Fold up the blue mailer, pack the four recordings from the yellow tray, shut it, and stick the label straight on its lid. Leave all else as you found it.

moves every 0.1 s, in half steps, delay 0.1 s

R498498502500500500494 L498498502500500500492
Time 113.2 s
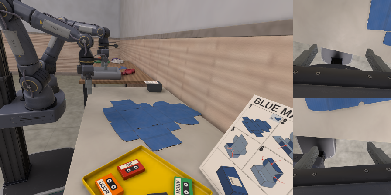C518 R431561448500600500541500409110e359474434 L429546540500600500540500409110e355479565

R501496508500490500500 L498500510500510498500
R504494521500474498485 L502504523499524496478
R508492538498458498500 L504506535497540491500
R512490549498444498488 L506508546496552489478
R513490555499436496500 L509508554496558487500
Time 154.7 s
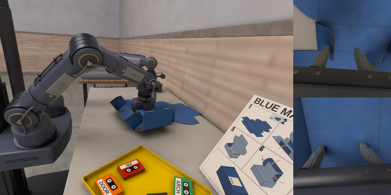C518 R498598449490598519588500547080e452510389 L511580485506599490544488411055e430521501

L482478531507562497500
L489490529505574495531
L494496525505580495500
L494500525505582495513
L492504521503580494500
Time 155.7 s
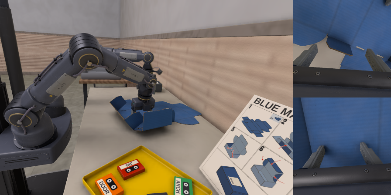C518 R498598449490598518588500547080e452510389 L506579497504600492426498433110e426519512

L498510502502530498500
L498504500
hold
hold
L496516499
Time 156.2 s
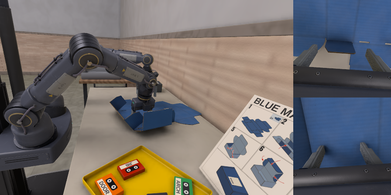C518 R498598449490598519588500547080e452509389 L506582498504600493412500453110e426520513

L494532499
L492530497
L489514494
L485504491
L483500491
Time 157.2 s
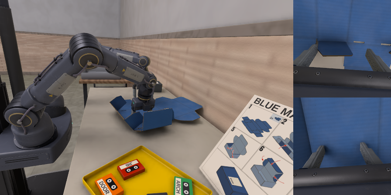C518 R498598449490598518588500547080e452509389 L500584496504600492412499453110e422515516

L463470477497500508500
L459474477497502508500
L456476474497502508500
L454484474497500508500
L452490471495500507500
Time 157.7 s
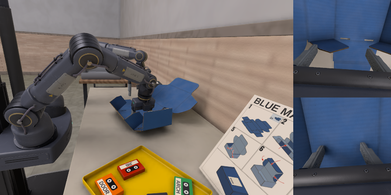C518 R498598449490598518588500547080e452509389 L491576491499599490412494454110e416508516

L452496471494502509500
L450502471494502513500
L452506473493502515500
L457508478493502515500
L470512485497500508500
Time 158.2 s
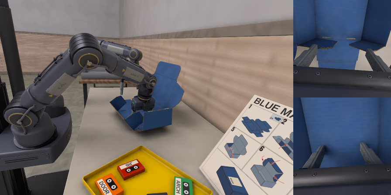C518 R498598449490598518588500547080e452509389 L479575484491598485412485455110e411505517

L482514489500500498486
L494514497503500494500
L504514503503500494468
L511514506503500494500
L511518506505500495460
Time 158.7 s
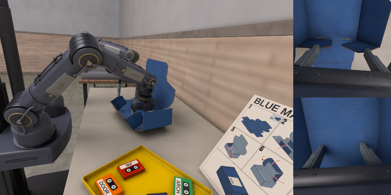C518 R498598449490598518588500547080e452510389 L477577483494599486412489455087e409503517

L511522506505498493500
L509522506506498491474
L508522503506498489500
L504520503506500489500
L502518500505500495500
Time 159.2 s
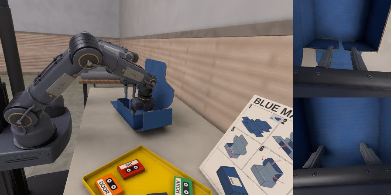C518 R498598449490598518588500547080e452510389 L481579485503599490412498453039e408502517

hold
L498518500
hold
R496520497
R496500497
R496470497
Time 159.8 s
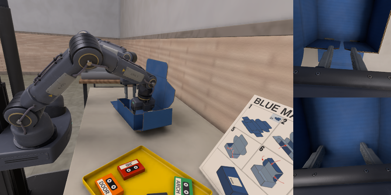C518 R498598449490598518588500547080e452510389 L481579485505600492412500453039e407501517

R498430500
R500400502
R500402498498508500500
R503410492498518502506
R510420479495536505500
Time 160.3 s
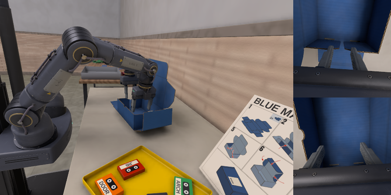C518 R498578449491598518590500543080e445503388 L481579485505600492412500453039e407501517

R516432468492554509500
R521440461490566510500
R522452457490568510515
R527466452492568511500
R533478449492568511500
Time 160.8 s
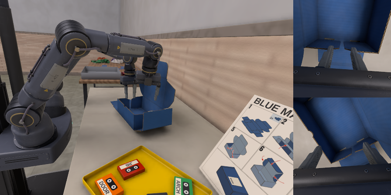C518 R503562439492598516599510492095e442500388 L481579485505600492412500453039e407501517

R538486444494570511500
R536490443494570509500
R536490441494570511500
R536492445494566511500
R533498451494560509500
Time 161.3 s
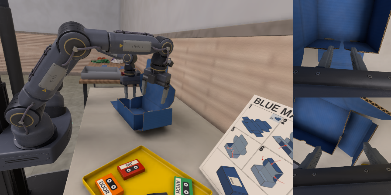C518 R512559426492598516578516439095e444502388 L481579485505600492412500453039e407501517

R525504464497548508500
R516520478503534509500
R507540493508518510500
R499568508514508511500
R495586517518502511497
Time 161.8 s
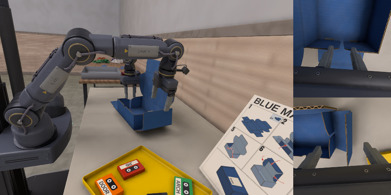C518 R518565418489597521546524414095e449507386 L481579485505600492412500453039e407501517

R493582517519500509500
R494564513515500507500
R495536507510500504500
hold
hold
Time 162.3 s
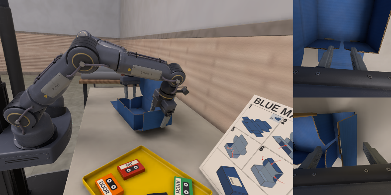C518 R517581421482593533543538418092e453511383 L481579485505600492412500453039e407501517

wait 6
R498498500
hold
hold
hold
R500508498509500506500
R500516498519500509500
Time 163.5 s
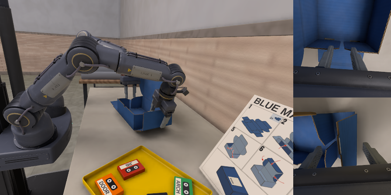C518 R517581421482592534543538418092e453512382 L481579485505600492412500453039e407501517

R498524502524500512500
R492520511524500512509
R488502520521504506500
R485480530519508497500
R481458537521510496500
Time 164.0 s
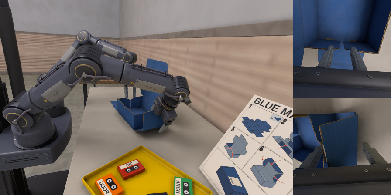C518 R516584424476582552538557427092e455516377 L481579484505600492412500453039e407501517

R480448543527510498500
R478448545533508508500
R476452547534504514495
R479468539528502513500
R483486530517502507479
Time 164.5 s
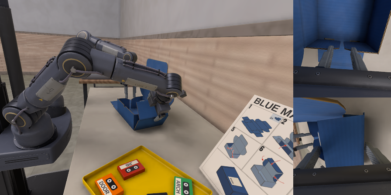C518 R511572435477565573530576442098e451513372 L481579484505600492412500453039e407501517

R491502517502502498500
R497512506488504490488
R498520502475504481500
R496522501466506474491
R495522503460506471500
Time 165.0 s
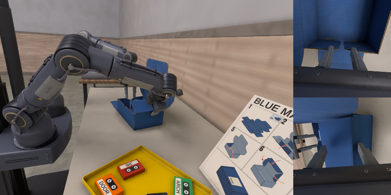C518 R509575437484572568534569436063e446507375 L481580484505600492412500453039e407501517

R498522502460504471491
R500526500460504471500
R500528498460504471489
R501530496460502471500
R498536498460502473490
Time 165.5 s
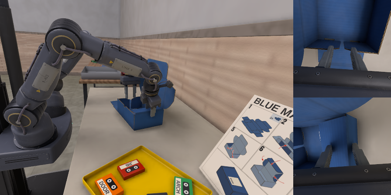C518 R509581437509592538545530416041e438498383 L481579484505600492412500453039e407501517

R503540492464502474487
R501544494472500477490
R503544492484500487485
R501548492494500497490
R499544496500500502492
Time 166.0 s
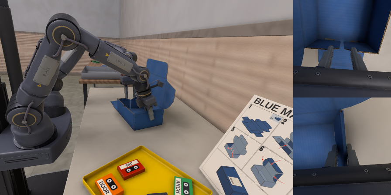C518 R511588435528595514547500412016e436495390 L481579484505600492412501453039e408501517

hold
hold
R496526501
R496532501
R494540501499500504496
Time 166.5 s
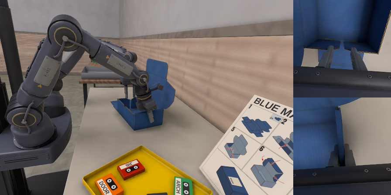C518 R511591434529595515547499412009e437496391 L481579484505600492412501453039e408501517

R494544501499500504509
R494554501
R494564499
R494572499
hold
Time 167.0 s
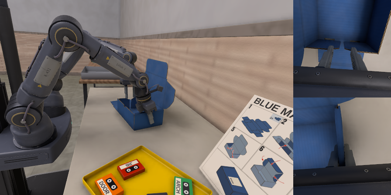C518 R511596434529595515547499412009e439497392 L481579484505600492412501453039e408501517

R500542502
hold
hold
hold
hold
R502534502 L495500503
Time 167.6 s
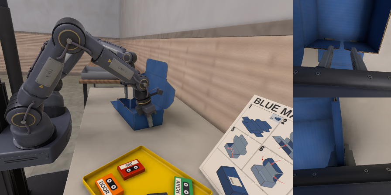C518 R511597434527595513546499411009e439498392 L481579484505600492412501453039e408501517

R502528502502498500497 L491482505
R502524502 L490472508500494502500
R502520502 L489470514500484500500
R504518503 L485486528500464502500
L481504541499446504506
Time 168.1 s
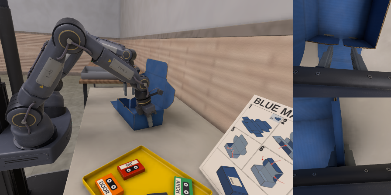C518 R511597433527595514546500411009e439498392 L478574487505600492416500446040e403499517

L479516551499436506500
L476522555497428506500
L476524557497426506500
L476524557497424506505
L476524557499424506500
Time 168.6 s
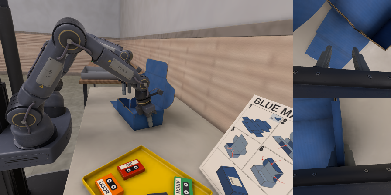C518 R511597433527595514546500411009e439498392 L473579501504600493464495407051e397496520

L476522557499424506500
L476522555497426506500
L477522553497428506504
L480520545499438504500
L484514536499452504500
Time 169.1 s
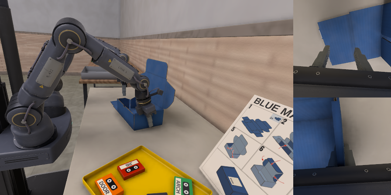C518 R511597433527595514546500411009e439498392 L467585514504600493525493404055e394495521

L491508519500472502500
hold
L500500500500500500500
hold
hold
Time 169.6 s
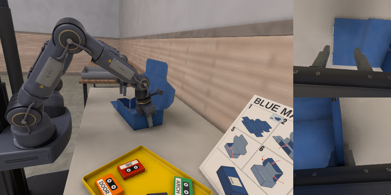C518 R511597433527595514546500411009e439498392 L465587519504600494547493412055e393494521

L500520500
L500538502
L500546502
L500542500
L500536498
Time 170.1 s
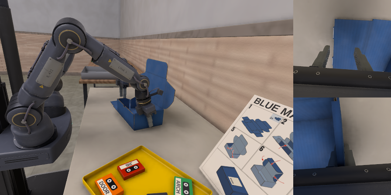C518 R511597433527595514546500411009e439498392 L465594519503600494547493412055e396496522

L501526494
L506514487
L509504481
L509500483
L506494489
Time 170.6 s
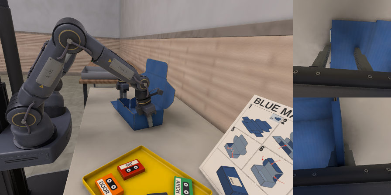C518 R511597433527595514546500411009e439498392 L466598518503600495547494412056e399497521

L506478489
R501518504 L507460485
R501518504 L512448478
L516446468
L521446459
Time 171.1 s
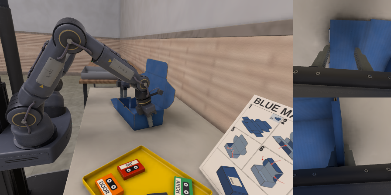C518 R511597433527595513546499411009e439498392 L467592517502600495547495412056e397496520

L527450450496502497490
L530460442
L533472437494502497480
L534490435492500497500
L533508439491500494477
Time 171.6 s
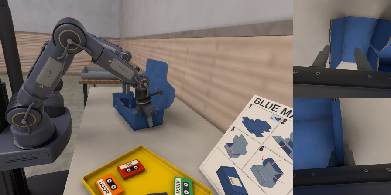C518 R511597433527595513546499411009e439498392 L473578505503600495547494412042e399495514

L527528448489502494500
L522540457489502494496
L518554469489500494500
L515560474487500494500
L510550477489500494500
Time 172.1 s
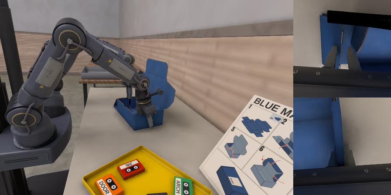C518 R511597433526595514546500411009e439498392 L480587493507599486546484413023e405498513

L507540483491500494500
L504522490
hold
hold
hold
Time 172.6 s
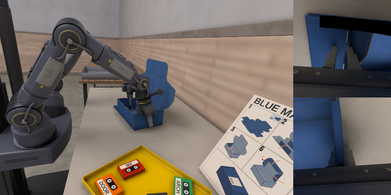C518 R511597433526595513546500411009e439498392 L481594490510598481546478414023e407500514

L494484509504500503500
L488468520508500503500
L482462533513500506500
L476466543517500509500
L473480548519500509500
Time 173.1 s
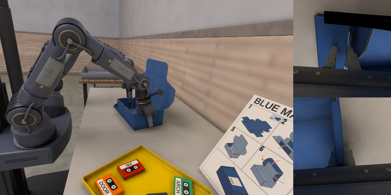C518 R511597433526595513547500411009e439498392 L478588495506599488546486412023e403497513

L473494548517500509500
L476506545513500508500
L480510533509500506500
L489508518
hold
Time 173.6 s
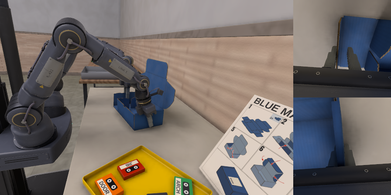C518 R511597433526595513547500411009e439498392 L472587506500600500547500412023e401496513

hold
L500500500500500500478
hold
hold
hold
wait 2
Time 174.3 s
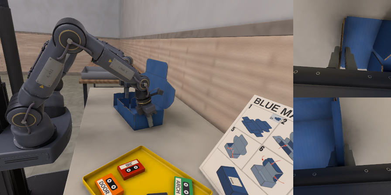C518 R511597433526595513547500411009e439498392 L472587506500600500547500412003e402496513

L498498500502500500500
L501484496506500503500
L503470492513500506500
L509456485519500509500
L512448476522500512500
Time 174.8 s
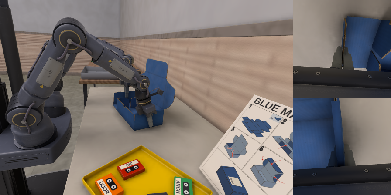C518 R511597433526595514547500412009e439498392 L473583505496600507547508412002e403496509

L516448468520500512500
L519452463521500510500
L522460457521500510500
L524466455519500509500
L521474459517500509500
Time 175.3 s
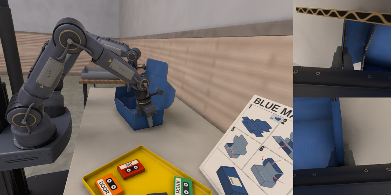C518 R511597434526595514547500412009e439498392 L478571496485595527545531416002e413501495

L516484468513502506500
L509492481
hold
hold
hold
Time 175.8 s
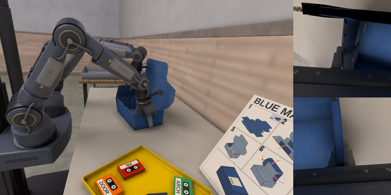C518 R511597434526595514547500412009e439498392 L480568491481592535543540419002e417504489

L494506511495500495510
L486514524489500492529
L479522537482500489500
L479528539478502486540
L481532537476500486537
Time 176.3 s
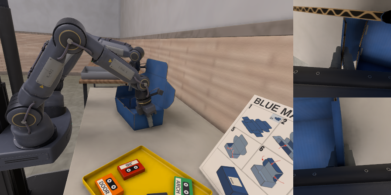C518 R511597434526595514547500412009e439498392 L478571496486596526545530416019e410499498

L485530526472500485540
L492526509463500479500
L499520496455500476527
L501516492452500473500
L504514490453500476512
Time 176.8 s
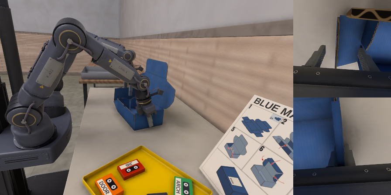C518 R511597434526595514547500412009e439498392 L476579499503600494547493412082e399495514

L502510490461500479500
L501506492470500483500
L501502496482500489500
hold
hold
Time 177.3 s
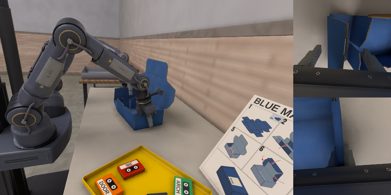C518 R511597434526595514547500412009e439498392 L476581498518593467543463418093e394495522

hold
L498508502490498496500
L497518504481498491500
L500524500476500486500
L504522489476500486509
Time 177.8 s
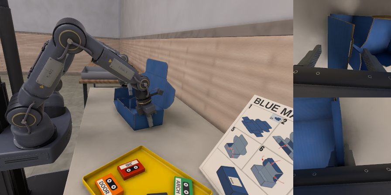C518 R511597434526595514547500412009e439498392 L476583498522589459542453422093e393497527

L510502479484496485500
L517478470491492482500
L522458465491490480500
L525450462486488477500
L526450458478492476500
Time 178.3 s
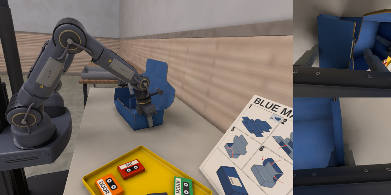C518 R511597434526595514547500412009e439498392 L480579491538577449537437432102e389496529

L526456458471496479495
L523470463474498483500
L515484470484500489479
L507502485500498498500
L501514496515496505488
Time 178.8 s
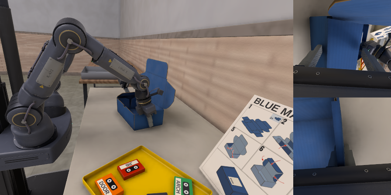C518 R511597434526595514547500412009e439498392 L485572482550561438529421446081e389499533

L498520498531496511500
L501522496540496515491
R502518502502500498500 L501522496544494518500
L500524500546494518490
L500526502546496518500
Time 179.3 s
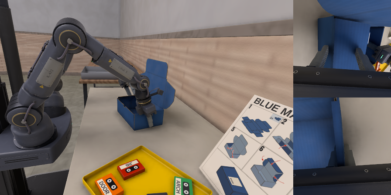C518 R511597434526595513547499412009e439498392 L485576482545580459538442428062e392493520

L500530502546496516490
L497534506546496516500
L497536504546498516486
L496540510544498516500
L497544504537500510490
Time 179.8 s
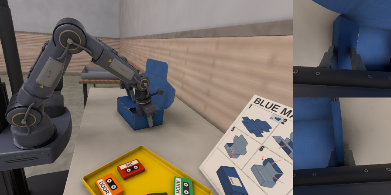C518 R511597434527595513547499412009e439498392 L485584484531595502547487413028e400492495

L494548509521500506490
L494552509506500503490
L495542507500500502490
L497532504
L498524502500500502496
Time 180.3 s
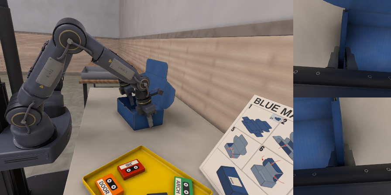C518 R511597434526595513547499412009e439498392 L484591485528595515547500412013e403494490

hold
hold
hold
L500526500
L500536500
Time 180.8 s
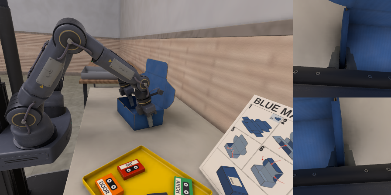C518 R511597434526595513547499412009e439498392 L484592486528595515547500412010e403494490

L498540500
L498540500
L498542500
L498546500
L498546500
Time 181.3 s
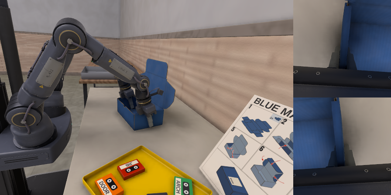C518 R511597434526595513547499412009e440498392 L484596486528595515547500412010e405495489

hold
L500540502
hold
hold
hold
